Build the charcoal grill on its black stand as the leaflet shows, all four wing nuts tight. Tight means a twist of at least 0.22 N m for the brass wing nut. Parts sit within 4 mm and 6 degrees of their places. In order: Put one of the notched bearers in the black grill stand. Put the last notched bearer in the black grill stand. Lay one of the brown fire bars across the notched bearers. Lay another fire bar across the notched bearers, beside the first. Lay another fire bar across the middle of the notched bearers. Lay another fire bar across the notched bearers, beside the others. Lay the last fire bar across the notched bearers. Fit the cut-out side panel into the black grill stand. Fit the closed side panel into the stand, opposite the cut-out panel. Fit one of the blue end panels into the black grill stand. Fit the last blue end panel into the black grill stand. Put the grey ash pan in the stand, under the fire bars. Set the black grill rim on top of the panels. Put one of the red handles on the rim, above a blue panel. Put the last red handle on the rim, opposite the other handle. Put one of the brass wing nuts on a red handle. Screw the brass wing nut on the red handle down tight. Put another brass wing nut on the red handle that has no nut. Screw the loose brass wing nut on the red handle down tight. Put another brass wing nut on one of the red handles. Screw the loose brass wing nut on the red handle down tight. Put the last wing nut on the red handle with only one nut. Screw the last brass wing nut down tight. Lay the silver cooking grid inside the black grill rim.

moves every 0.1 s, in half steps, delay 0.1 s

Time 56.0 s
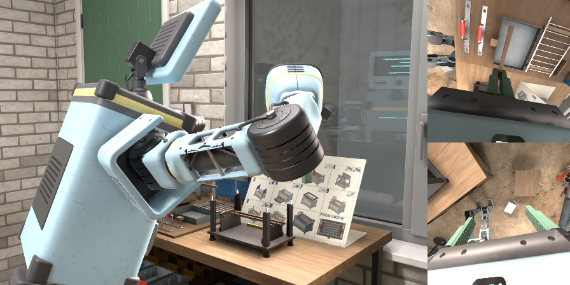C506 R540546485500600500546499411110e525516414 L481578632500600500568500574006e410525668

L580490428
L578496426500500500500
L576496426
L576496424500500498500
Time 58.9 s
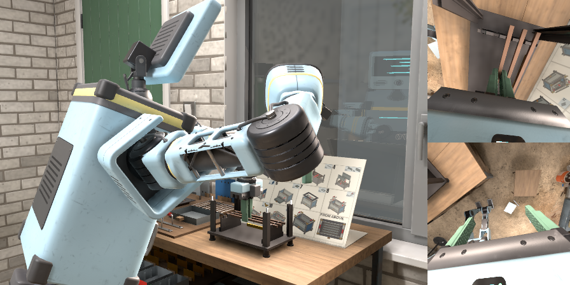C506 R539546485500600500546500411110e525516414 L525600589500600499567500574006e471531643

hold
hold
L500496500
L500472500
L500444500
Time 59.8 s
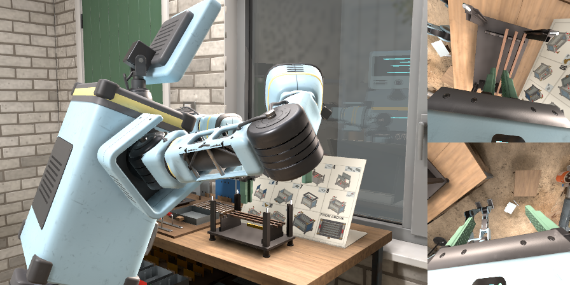C506 R539546485500600500546500411110e525516414 L524583590501600499567500574014e469523644

L451462564
L436488581e419492560
L430502589
L430504587
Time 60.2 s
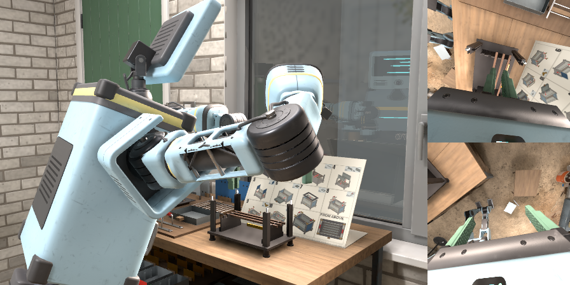C506 R539546485500600500546500411110e525516414 L513576605501600500567500574014e456519654

L430510585500502502500
L428512583
L426516580
L426518578e397512525
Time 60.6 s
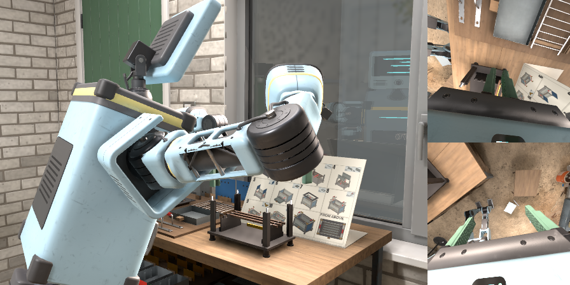C506 R540546485500600500546500411110e525516414 L497578623501600500568500574014e435522664

L424520576
L422518574
L418520572498500500500
L415520568
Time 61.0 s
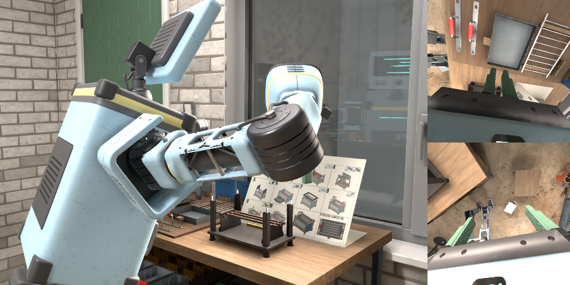C506 R539546485500600500546500411110e525516414 L481583640501600500568500574014e411526669

L413520566
L413520562
L409520558
L407518555
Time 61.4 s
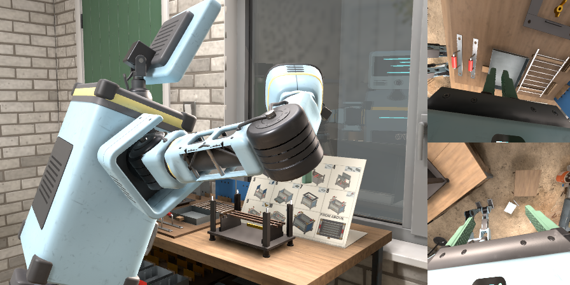C506 R539546485500600500546500411110e525516414 L462587654501600499568500574014e387531665

L405520553
L405520553e412518454
L405520551e418522450
L404520547500502500500
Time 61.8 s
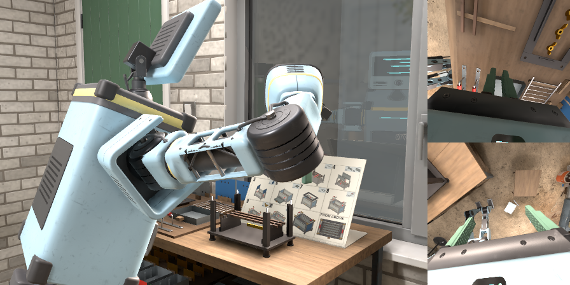C506 R539546485500600500546500411110e525516414 L441591666501600500568500574014e366535656

L402520543
L398522541
L400518539e447510443
L400518539e451510443
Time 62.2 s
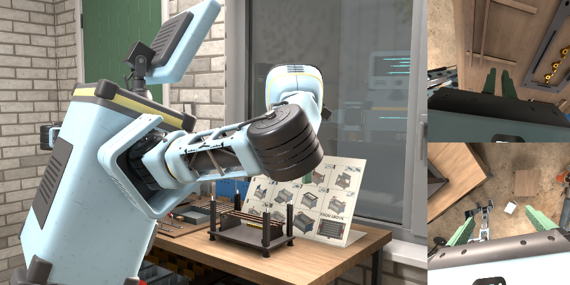C506 R539546485500600500546500411110e525516414 L419595675501600500568500573014e350537643

L400520539e457508446
L402520537e468508454
L420516530
L445510521
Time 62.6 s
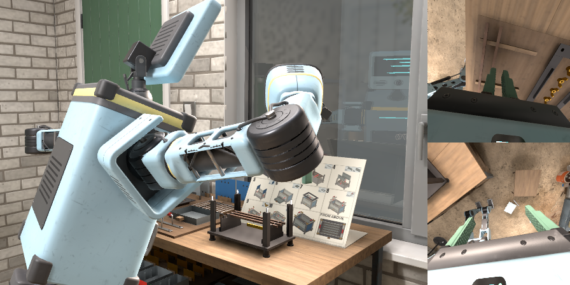C506 R539546485500600500546500411110e525516414 L397599683500600499568500573014e341539632

L471504511
hold
hold
hold
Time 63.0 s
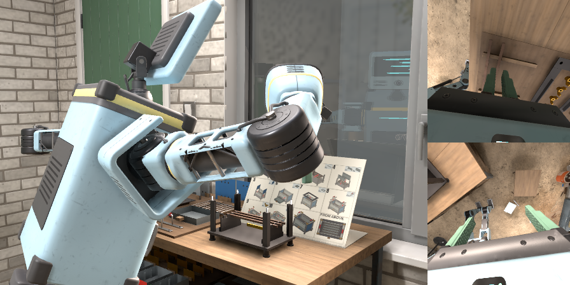C506 R539546485500600500546500411110e525517414 L392600685500600500568500573014e339539629

L513512489500500500508
L523524479
L525536475500500502500
L523544477e506508508
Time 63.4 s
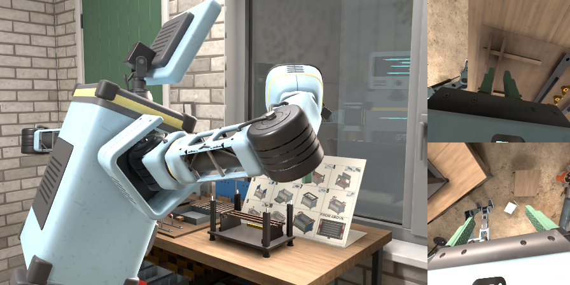C506 R539546485500600500546500411110e525517414 L395604682500600500568500573022e340539629

L515544487
L506534496
L500518498
hold
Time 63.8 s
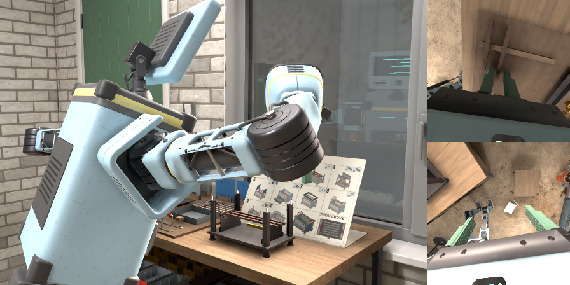C506 R539546485500600500546499411110e525516414 L398612680499600500568501573022e341540631

L498500500
hold
L500500500500498500478
hold
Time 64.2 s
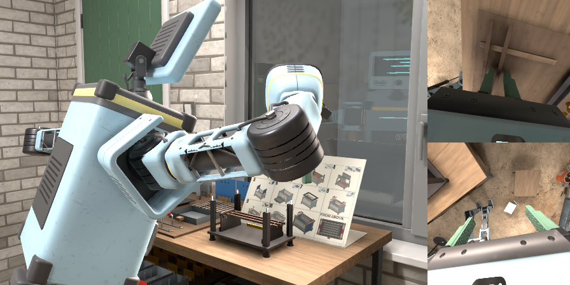C506 R539546485500600500546500411110e525516414 L397612680499600500568501573022e341540631

hold
hold
L502496500
L506474498
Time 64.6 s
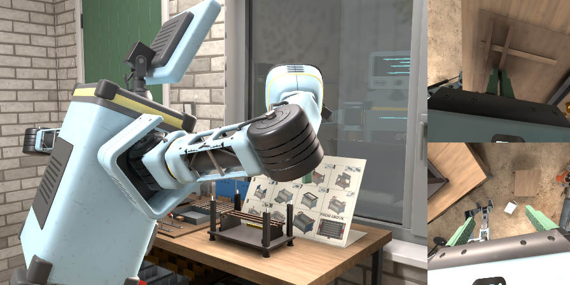C506 R539546485500600500546500411110e525516414 L398612680499600500567501574006e341540631

L516450493e498498498
L547446480e509498514
L580456468e524500535
L596464463
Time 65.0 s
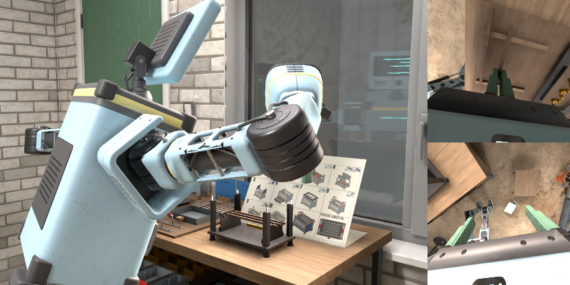C506 R539546485500600500546499411110e525516414 L405603677500600500567500574006e341540632

L598468461
L596470459
L596470459
L596470459
